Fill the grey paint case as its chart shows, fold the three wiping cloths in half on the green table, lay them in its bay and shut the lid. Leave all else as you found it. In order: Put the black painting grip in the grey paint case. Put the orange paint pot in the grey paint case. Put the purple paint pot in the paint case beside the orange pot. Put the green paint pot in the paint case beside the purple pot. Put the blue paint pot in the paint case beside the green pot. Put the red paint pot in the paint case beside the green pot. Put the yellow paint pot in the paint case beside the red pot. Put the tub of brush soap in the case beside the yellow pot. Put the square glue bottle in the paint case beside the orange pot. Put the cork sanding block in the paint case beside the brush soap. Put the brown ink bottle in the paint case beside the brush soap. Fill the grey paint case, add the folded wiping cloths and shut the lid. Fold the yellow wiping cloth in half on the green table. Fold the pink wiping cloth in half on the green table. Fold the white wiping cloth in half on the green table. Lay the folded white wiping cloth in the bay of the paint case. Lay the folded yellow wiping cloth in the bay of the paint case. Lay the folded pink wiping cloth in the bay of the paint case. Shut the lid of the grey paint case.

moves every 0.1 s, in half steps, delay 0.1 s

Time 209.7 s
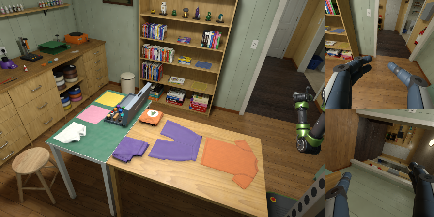C536 R907700574529531590475411539126t500425646i512574647m488574647e864721464 L792698587527534590596500471036t500527646i512474647m488474647e749725466

B564500500
B563501501
B562501500
B560500500
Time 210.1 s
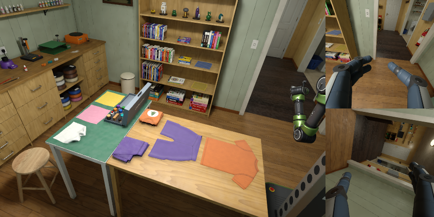C536 R916700599529531591475411539126t500425646i512574647m488574647e872721489 L800698611527534590596500471036t500527646i512474647m488474647e758725490

B558500500
B556500501
B554500500
B552500500
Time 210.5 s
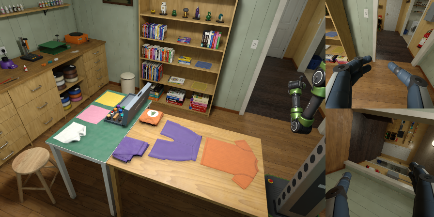C536 R923700622529531591475411539126t500425646i512574647m488574647e880721511 L808698634527534590596500471036t500527646i512474647m488474647e766725513

B550500500
B547500500
B545500500
B542500500
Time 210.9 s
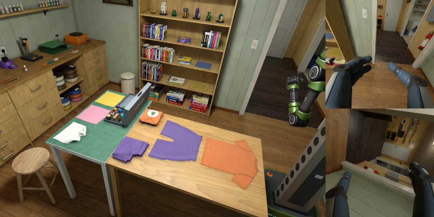C536 R930700640529531590475411539126t500425646i512574647m488574647e887721531 L814698653527534590596500471036t500527646i512474647m488474647e772725532

B540500500
B537500500
B535500500
B532500501
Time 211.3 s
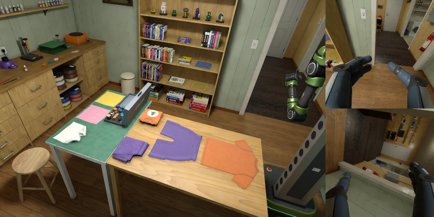C536 R934700654529531591475411539126t500425646i512574647m488574647e892721546 L819698666527534590596500471036t500527646i512474647m488474647e778725548

B529500501
B525500500
B522500500
B519500500
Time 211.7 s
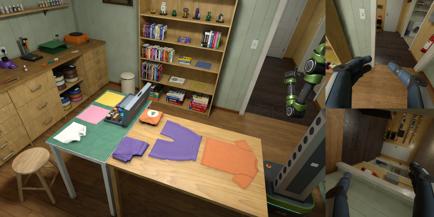C536 R939700667529531591475411539126t500425646i512574647m488574647e896721558 L823698679527534590596500471036t500527646i512474647m488474647e782725559

B517500500
B513500500
B510500500
B507500500
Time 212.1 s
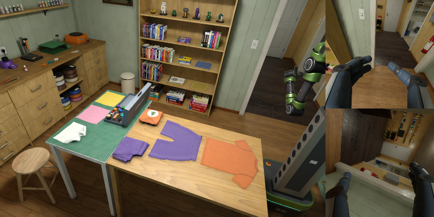C536 R941700673528531591475411539126t500425646i512574647m488574647e898721564 L825698685527534590596500471036t500527646i512474647m488474647e784725566

hold
B502500502
B504500506
B509500513
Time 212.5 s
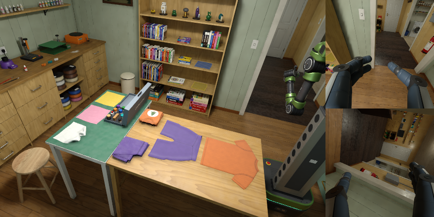C536 R941700674528531591475411539126t500425646i512574647m488574647e899721566 L825698686527534590596500471036t500527646i512474647m488474647e784725568

B515500520
B520501528
B525501535
B530501542
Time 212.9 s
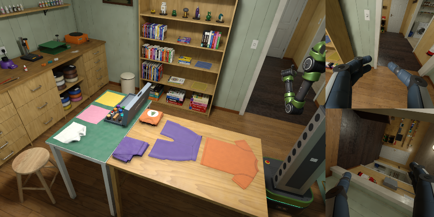C536 R934700687522531592473411537126t500425646i512574647m488574647e899721575 L818698691521534592597500478036t500527646i512474647m488474647e785725571

B534501548
B538502554
B542502560
B546503565
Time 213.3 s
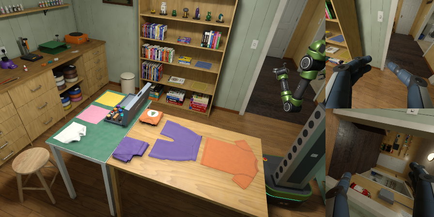C536 R916700714509531595468411533126t500425646i512574647m488574647e897721597 L800698702508534594600500492036t500527646i512474647m488474647e784725577

B549503570
B552504575
B555504579
B557505582
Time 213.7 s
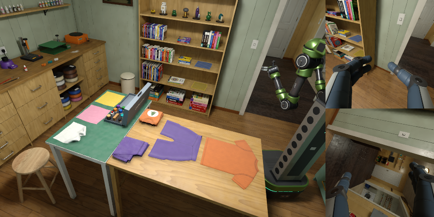C536 R884700747490531594462411526126t500425646i512574647m488574647e889721628 L773698712489534593599500512036t500527646i512474647m488474647e782725587

B559505585
B561505587
B562505589
B563505590
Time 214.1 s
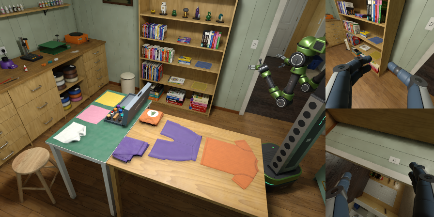C536 R843700774470531590458411517126t500425646i512574647m488574647e871721662 L742698717469534589595500532036t500527646i512474647m488474647e778725597

B563505590
B563505590
B562505589
B562505588
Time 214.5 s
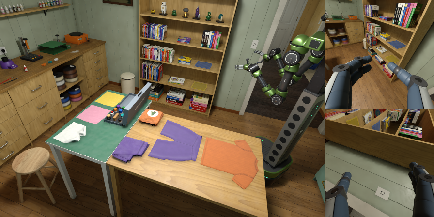C536 R781700797446531578454411504126t500425646i512574647m488574647e844721694 L701698713445534577581500558036t500527646i512474647m488474647e770725607

B560505586
B558505584
B556504581
B554504577
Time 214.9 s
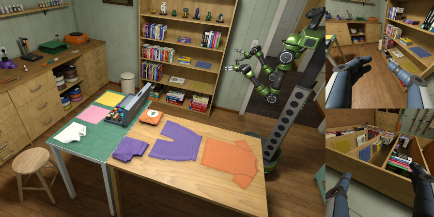C536 R726700801429532563455411493126t500425646i512574647m488574647e811721716 L668698700429534561565500576036t500527646i512474647m488474647e760725614

B551503573
B547503568
B544502563
B540502557
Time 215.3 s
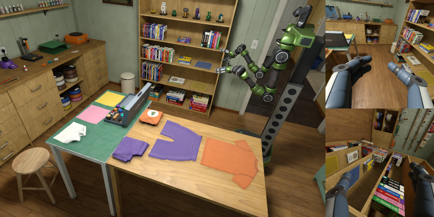C536 R679700794418532547457411484126t500425646i512574647m488574647e779721729 L643698683418534545548500588036t500527646i512474647m488474647e751725618

B536502552
B532502545
B527501539
B522500532
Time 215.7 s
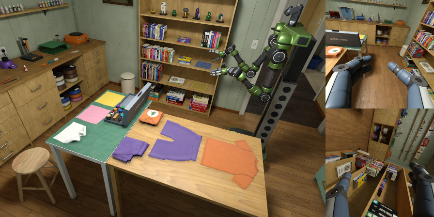C536 R648700783412531535460411478126t500425646i512574647m488574647e755721733 L628698669412534533535500594036t500527646i512474647m488474647e744725619

B517500525
B513500517
B507500510
hold
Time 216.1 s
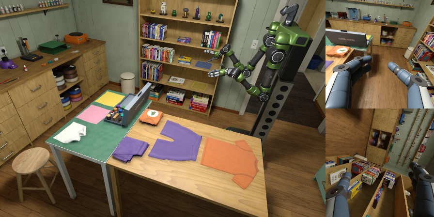C536 R635700777410531529461411475126t500425646i512574647m488574647e743721734 L622698662410534527529500596036t500527646i512474647m488474647e740725620

hold
hold
hold
hold
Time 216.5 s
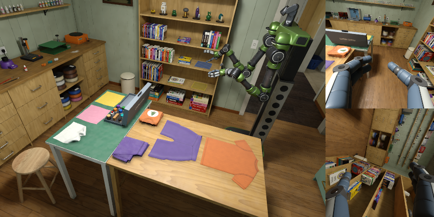C536 R635700776409531529462411475126t500425646i512574647m488574647e742721734 L622698661410534527529500596036t500527646i512474647m488474647e740725620

hold
B501500500
B503500500
B506500500
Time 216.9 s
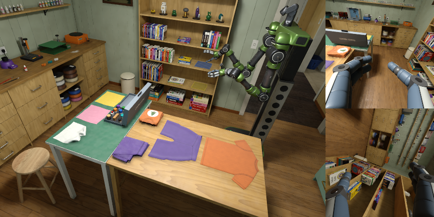C536 R634700777409531529461411475126t500425646i512574647m488574647e742721734 L622698661410534527529500596036t500527646i512474647m488474647e740725620

B510500500
B513500500
B516500500
B518500500
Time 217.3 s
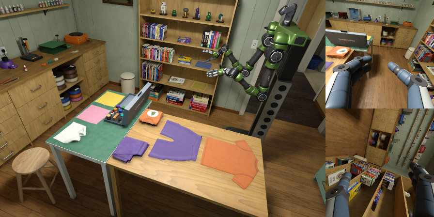C536 R630700778409531529461411475126t500425646i512574647m488574647e738721736 L618698663410534527529500596036t500527646i512474647m488474647e736725621

B521500500
B524500500
B527500500
B529500500
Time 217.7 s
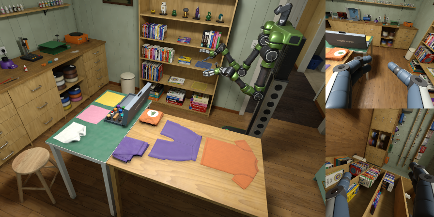C536 R623700780409531529461411475126t500425646i512574647m488574647e730721738 L611698665410534527529500596036t500527646i512474647m488474647e729725624

B532500500
B535500500
B538500500
B540500500
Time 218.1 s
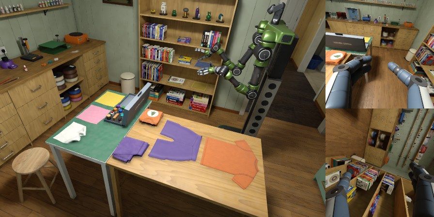C536 R609700785409531529461411475126t500425646i512574647m488574647e718721743 L597698670410534527529500596036t500527646i512474647m488474647e716725628

B542500500
B544500500
B547500500
B550500501
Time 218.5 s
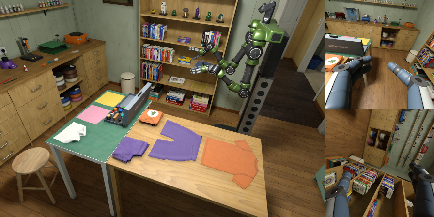C536 R593700791409531529461411475126t500425646i512574647m488574647e702721748 L580698675410534527529500596036t500527646i512474647m488474647e700725634

B552500501
B553499500
B555499500
B557500500
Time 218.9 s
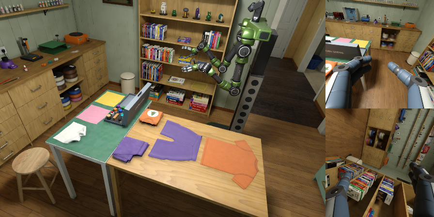C536 R575700797409531528461411475126t500425646i512574647m488574647e682721755 L563698681410534527529500596036t500527646i512474647m488474647e681725641

B559500500
B561500500
B562500500
B564500500
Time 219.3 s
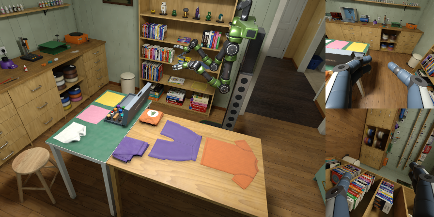C536 R549700806409531528461411475126t500425646i512574647m488574647e660721763 L537698690410534527529500596036t500527646i512474647m488474647e658725648

B565500500
B566500500
B567500500
B568499500
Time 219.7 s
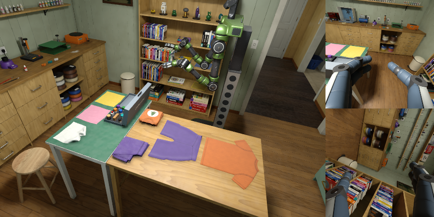C536 R524700814409531528461411475126t500425646i512574647m488574647e635721771 L512698699410534527529500596036t500527646i512474647m488474647e633725657

B569500501
B569500500
B570500500
B571499500
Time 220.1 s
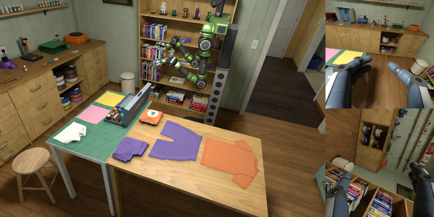C536 R501700822409531528461411475126t500425646i512574647m488574647e608721780 L489698707410534527529500596036t500527646i512474647m488474647e607725666

B571500501
B571500500
B571500500
B572500500
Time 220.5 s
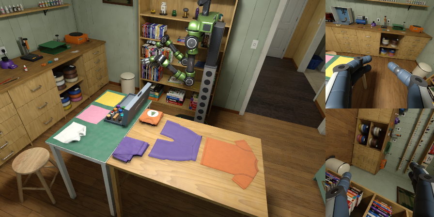C536 R470700833409531528461411475126t500425646i512574647m488574647e581721790 L458698718410534527529500596036t500527646i512474647m488474647e580725675

B572500500
B571500500
B570500500
B570500500
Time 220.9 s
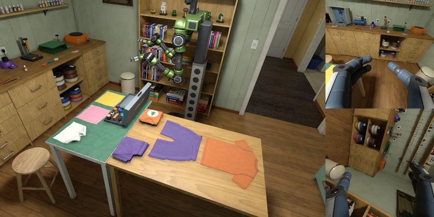C536 R442700842409531528461411475126t500425646i512574647m488574647e553721799 L430698727410534527529500596036t500527646i512474647m488474647e552725685

B569499500
B568499500
B567500501
B567500500
